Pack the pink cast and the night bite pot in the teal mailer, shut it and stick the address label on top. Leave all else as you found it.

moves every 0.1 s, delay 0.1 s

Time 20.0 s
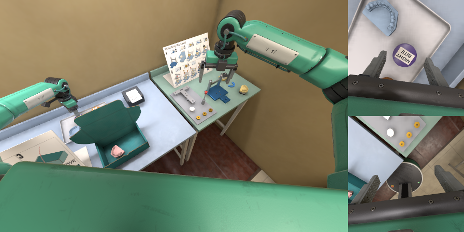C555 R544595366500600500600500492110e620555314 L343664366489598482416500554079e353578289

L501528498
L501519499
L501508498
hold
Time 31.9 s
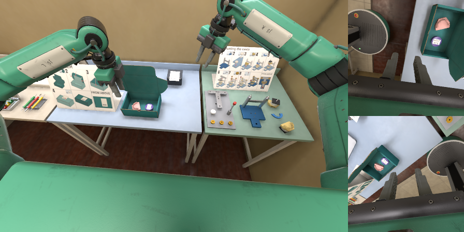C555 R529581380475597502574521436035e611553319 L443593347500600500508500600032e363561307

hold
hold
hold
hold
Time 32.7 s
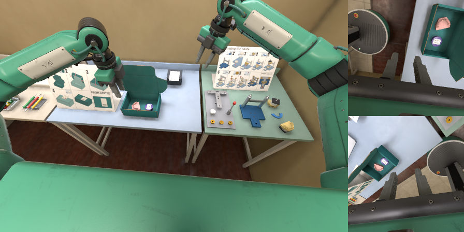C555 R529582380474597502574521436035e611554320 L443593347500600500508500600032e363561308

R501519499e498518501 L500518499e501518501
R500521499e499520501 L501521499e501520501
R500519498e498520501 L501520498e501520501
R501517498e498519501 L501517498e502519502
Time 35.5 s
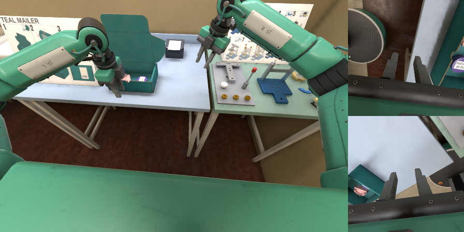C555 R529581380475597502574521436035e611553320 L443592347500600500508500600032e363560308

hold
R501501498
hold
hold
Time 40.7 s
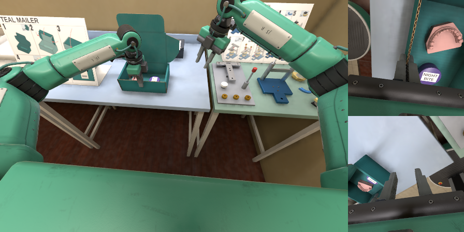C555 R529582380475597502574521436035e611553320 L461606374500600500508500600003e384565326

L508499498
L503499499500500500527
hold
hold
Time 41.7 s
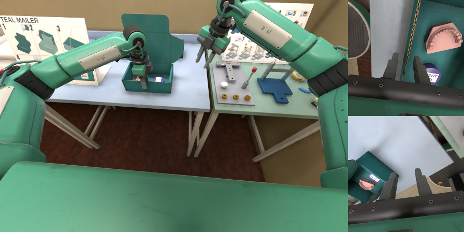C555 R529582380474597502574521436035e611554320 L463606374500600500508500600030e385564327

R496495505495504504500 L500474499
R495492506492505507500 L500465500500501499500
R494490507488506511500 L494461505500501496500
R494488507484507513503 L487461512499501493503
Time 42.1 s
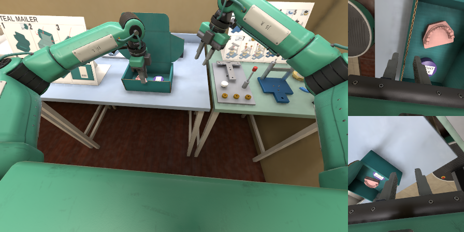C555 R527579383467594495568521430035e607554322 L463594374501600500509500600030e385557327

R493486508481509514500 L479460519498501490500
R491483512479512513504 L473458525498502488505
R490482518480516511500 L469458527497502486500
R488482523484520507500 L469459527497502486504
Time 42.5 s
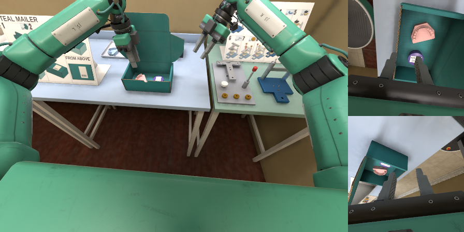C555 R524573388447581476553510416039e599555325 L453576383517599497511501599036e380553324

R488485527490525501500 L467462529498501487500
R488489529496527497500 L465466532499500488500
R490495528500526496500 L464477537500498491500
R491499525503523496500 L464489541501497495500
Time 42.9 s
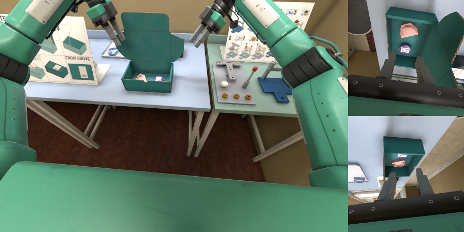C555 R518567400439578487519499402039e593551327 L438561397536593493512502599040e382548325

R491504519503519497500 L469499540502497498500
R492506512501514499500 L475504534502498499500
R494506505500508501500 L485506523501498500500
R496504501500504501500 L493507512501499500500
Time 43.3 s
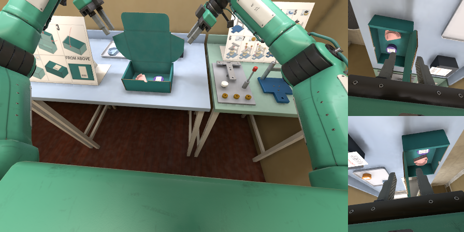C555 R514570408440580504493500400039e593551327 L425561413541591496509501600040e390544329

R499502499 L499505504
hold
hold
hold
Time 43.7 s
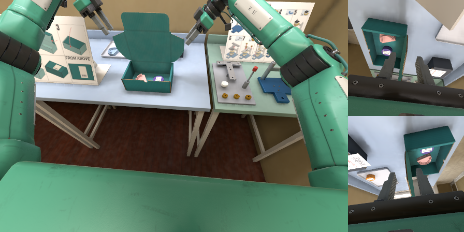C555 R514570408440580505492500400039e593551327 L424563415541591497508500600040e390544330

hold
hold
R498504499 L505505498500499500500
R494511499 L509512497
R487520500 L512522497
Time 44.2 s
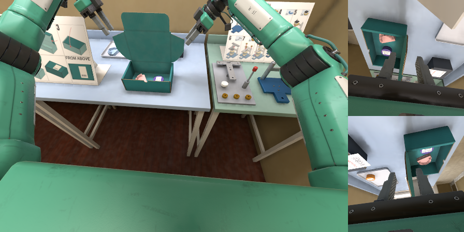C555 R513572408440580505492500400039e592552328 L425565415540591497508500600040e389546330

R482524500 L514528498
R484522500 L512526498
R489515500 L509518498
R495507499 L505507497
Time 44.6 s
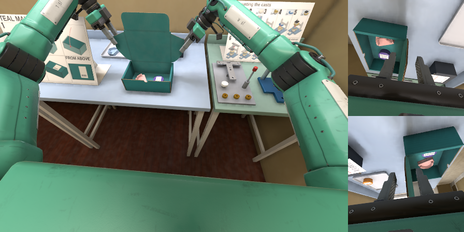C555 R506582408440580505492500400039e588557328 L431576414540591497508500600040e388553329

L503501498
hold
R501499499500499500460 L501499498500500500460
R501499499
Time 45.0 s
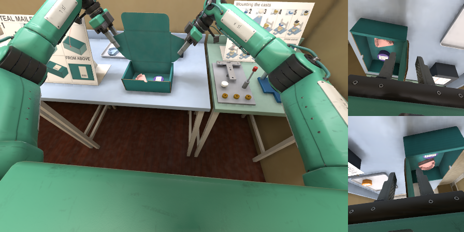C555 R505583409440580505492500400039e588557329 L431577414540591497507500600040e388553329

R501498498500500500500
R501498498
hold
L501498499
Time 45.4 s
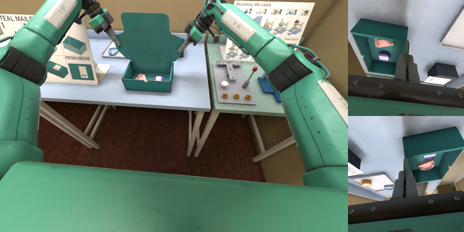C555 R505583409440580504493500400002e588557329 L431577414540591497507500600002e388553329

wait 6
R501498498
hold
hold
hold
R501499497500505500500 L501499497500495500500
R501499495500510500500 L501499495500490500500
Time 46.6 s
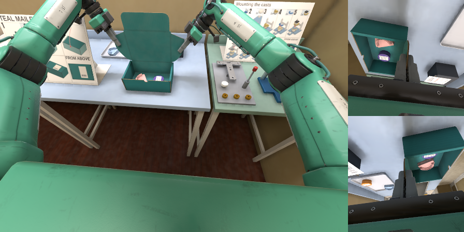C555 R505582408440580505492500400002e589557328 L431577414541591497507500600002e387553328

R500499492500518500500 L502498492500482500500
R499498489500524500500 L502498490500476500500
R497498488500527500500 L503498489500473500500
R496498489500529500500 L503498489500471500500
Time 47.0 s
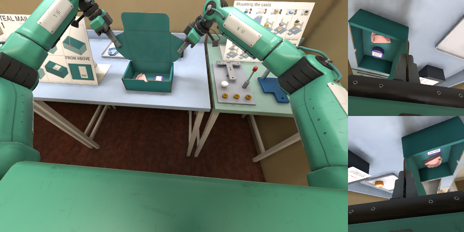C555 R504582405445580525459500409002e599556325 L431577411539591511473500596002e378556322

R495499490500529500500 L505499490500471500500
R494499491500529500500 L506499491500471500500
R493499492500529500500 L506499491499471500500
R492499492500529500500 L507499492499471500500
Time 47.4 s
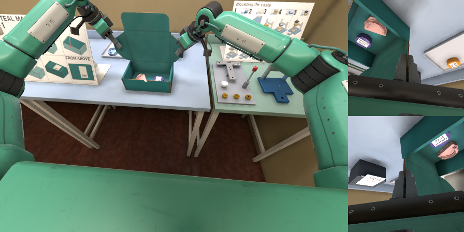C555 R502582401458579544428500430002e601551325 L433577408532591525439500579002e372557317

R491499493500529500500 L508499493499472500500
R491499495500529499500 L509499493500471500500
R491499496500529500500 L509499494500471500500
R491499496500529500500 L509499494500472500500
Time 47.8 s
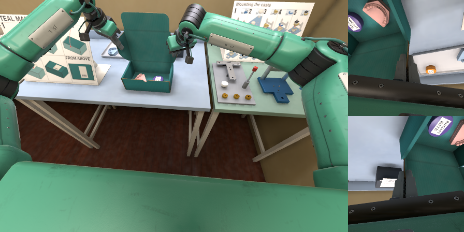C555 R498583399479579557406500466002e592546328 L436577405519591537412500547002e371556317

R491499496502529500500 L510500494502472500500
R491501495506527500500 L509501492506474499500
R494505491515518500500 L505506487514482497500e488504489
R497509488523510499500e493504502 L502510482522490497500e476512477
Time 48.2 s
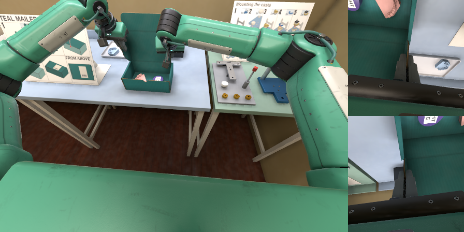C555 R493583397504575566400500506002e580545330 L440577403504588547400500510002e370556316

R499512486527504498500 L500513480526495497500e473518471
R500513488526502498500 L499514482525498498500
R501513491520501498500 L499514486520500499500
R501508495514501499500e494499501 L500509491514500499515
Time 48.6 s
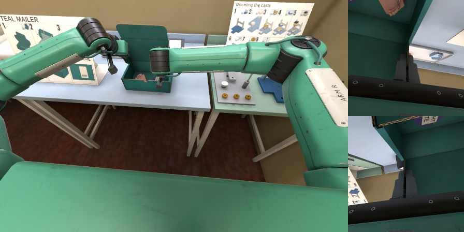C555 R493589393508546588401498510002e579549331 L440583396504564576400501504002e360564304

R501503497508500499500 L501504495507500499500
hold
R501500499
hold
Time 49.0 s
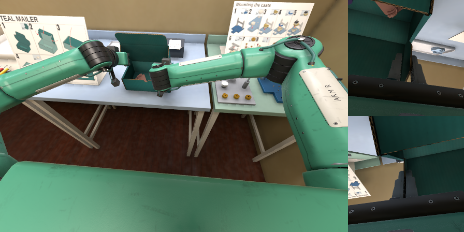C555 R493590392508538592400498510002e578547331 L440585394505557582400502505017e358565302

hold
hold
L500495494
L500491488
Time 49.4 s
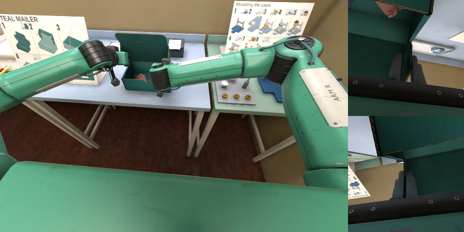C555 R493590392508538592400498510002e578547331 L439584393505557582400502505017e358565301

L499484478
L499476469499501501500
L499466465496505506500
L500458467492509512509
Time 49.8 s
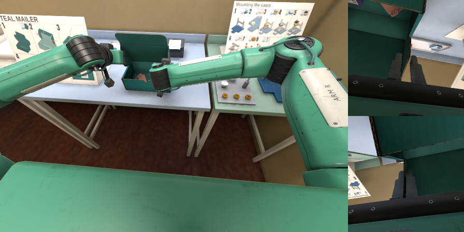C555 R493590392508538592400498510002e578547331 L439575382505559580400499507017e355561298

L503450480488515518500e506469512
Re500500500 L506446496484521522519e517464524
L511448512481527524500
L517455523479531524517
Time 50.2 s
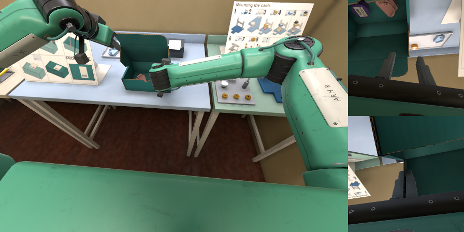C555 R493590392508538592400498510002e578547331 L441554380506577564411475538042e361546306

L523467533480533523500
L528478537481535522509
L533492539483536520500
L538502537484537517500
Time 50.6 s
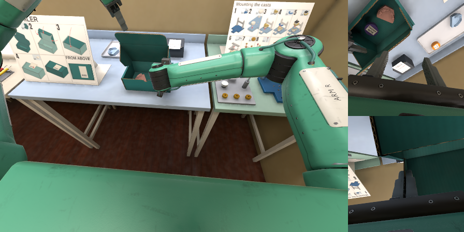C555 R492590392508538592400498510002e578547331 L452544395504594535452471583068e384534325

L538514527486536513500e555487527
L534520514488532509500e542489517
L522518497491525506500e523497509
L512513484494518504500e506498502
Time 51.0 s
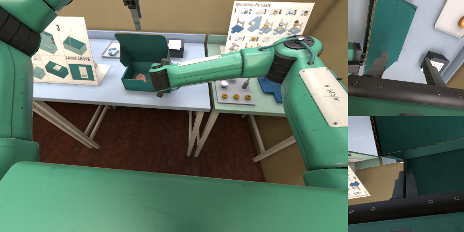C555 R492591391508538592400498510002e577547331 L465551401501599515499485599068e402530333

L503510477497509502500e492497496
L499509476e486499494
L499512478
L499516481499500499500
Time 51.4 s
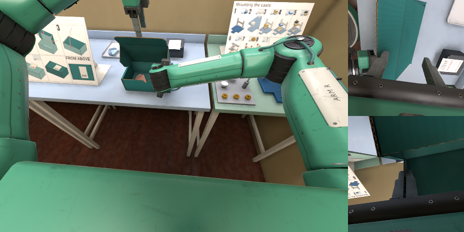C555 R492591391507536593400498509002e578547331 L466557392501599513507487599067e397530330

L500521485497500500500
R503499501498502500500 L500524489495500501500
L500525494493500501500
L500526499491500501495
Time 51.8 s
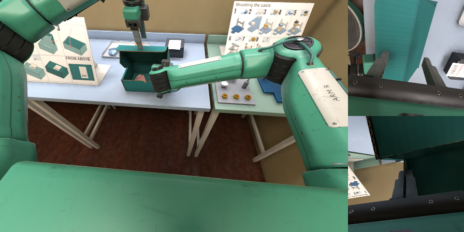C555 R492591391508536593400498509002e578547331 L466565389501600507507493600068e394534330

L501524504491500501500
R502498501 L501524508492500501485
L501521508495500501500
L501518507
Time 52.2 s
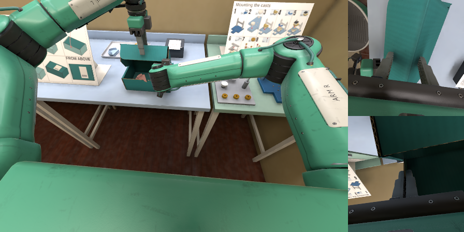C555 R492591392509537592401498511002e577547331 L466573391500600496508504600049e399538333

L501514504
L500509502
hold
hold
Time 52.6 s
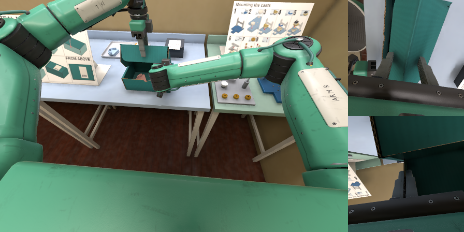C555 R492591392509538592401498511002e577547331 L466575393499600495508505600049e399539334

hold
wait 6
R500498499501500500500 L500505498
R500499498502500500500e498495500 L500505498501500500500
R500500498503500500500e496491500 L500506497502500500500
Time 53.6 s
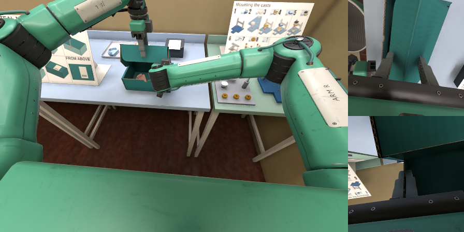C555 R492591392509537592401498511002e577546331 L466575392500600496508504600049e399539333

R500500498504500500500e495490500 L500506497503500500500
R500500498504500500500e495492500 L500506496503499500500
R500500498504500500500e494493500 L500506497503499500500
R500500498503499500500e494493500 L500506497503500500500
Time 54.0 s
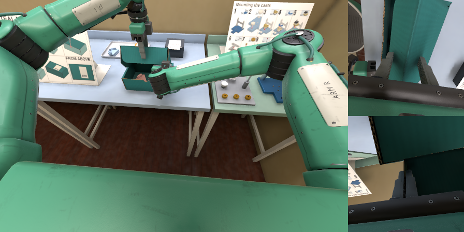C555 R492592391509532594401498511002e574542331 L466577391500600501508499600049e396540332

R500499498503499500500e494493500 L500505497502500500500
Re496496500 L500505497501500500500
hold
hold
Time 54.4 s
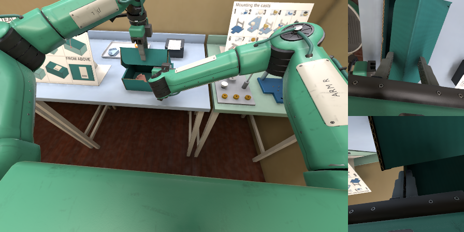C555 R492593391509530595401498510002e573540331 L466577391500600504508496600049e395540332

hold
hold
hold
R500497500
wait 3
R500498499501500500516
hold
hold
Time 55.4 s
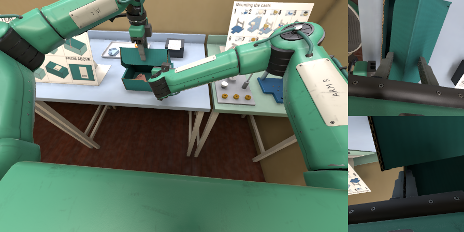C555 R492592391509529595401498510018e573540331 L466578391500600504508496600049e395540332

R501500499
hold
hold
R501499496e500495499
R500497490e495485498
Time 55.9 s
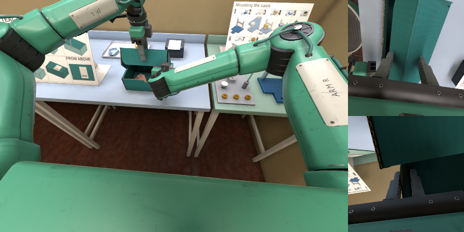C555 R492592391509529595401498510018e573539331 L466578391500600504508496600049e395540332

R499493482e494483498
R498491472e496485498 L501502500
R502489470498498498500
R511487476495495492500
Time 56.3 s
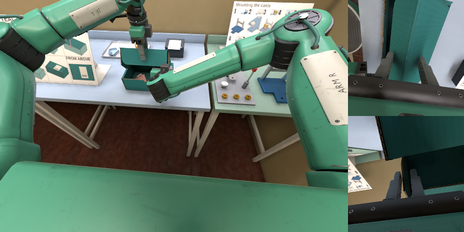C555 R492589381508530595400499509018e571532330 L466577391500600504508496600049e395540332

R524484488492490484511 L501503499502499500500
R537479500488484476500 L501506496506499499500
R546474511488480470506e552450470 L500511492510500499500
R548470522492478467500e547451465 L500515489515500499500
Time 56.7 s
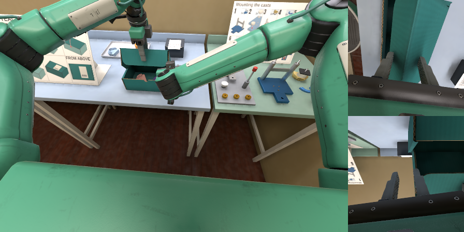C555 R503582379501540592404526490036e589515321 L466579390501600510507490599049e391541330

R544470527496480469500e537461467 L499518488518500499500
R540472525499484475500e530472471 L499519489519500499500
R533477519501488483500e523481477 L499519490519500498500
R523485511501493490500 L499520491519500498500
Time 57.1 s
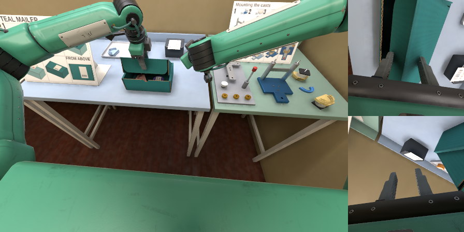C555 R522569391493545589430562464036e602501308 L465587385503592539507461592049e380545324

R513491505500497495500 L499518493517500498500
R506495501 L500514495513500499500
L500509496
L500505496497500500500
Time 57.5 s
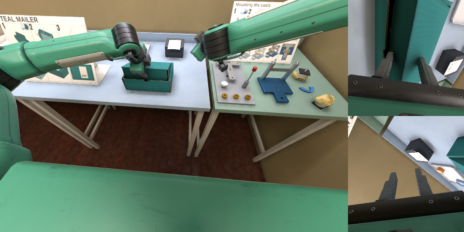C555 R526567392493545589434565462036e605500306 L465592383504583555507445583050e376550321

R500500499 L500501497487500501500
L500498497478499502500
L500498495475499502500e517492512
L500499492479500501500e515494510
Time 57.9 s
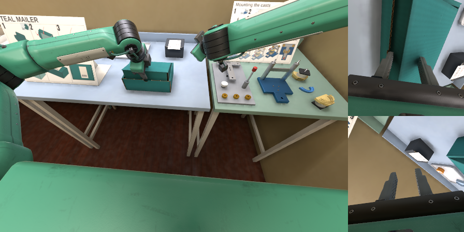C555 R526567392493545589434565462036e604500306 L465592381502595532507468595049e380547324

L500502489486500501515e509499506
L499509486493500501500e503503502
L499514487498500500526
L500515492
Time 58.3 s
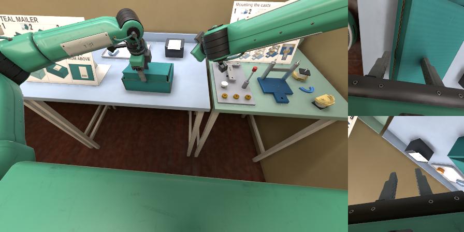C555 R526567392493545589434565462036e604500306 L464595377501598519507481598074e381548325

L500513497
hold
hold
hold
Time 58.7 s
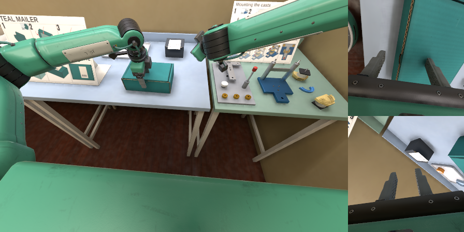C555 R526567392493545589434565462036e604500306 L464599376502598520507480598080e381549324

hold
hold
R500500499
hold
R501500499
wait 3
L500502499
L500504499
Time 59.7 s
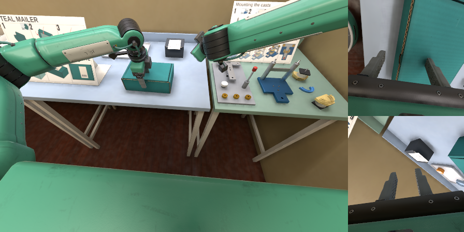C555 R526567392493545589434565462036e604500306 L464599376502598520507480598080e381549324

L500506499
L500507499
L500507499
L500499499500500500500
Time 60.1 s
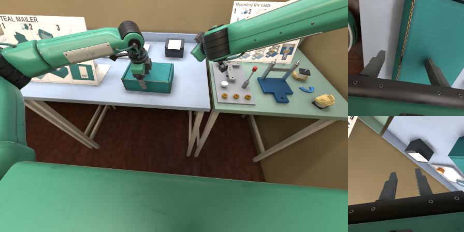C555 R526567392493545589434565462036e604500307 L464600376502598521507479598080e380550325

hold
hold
hold
hold
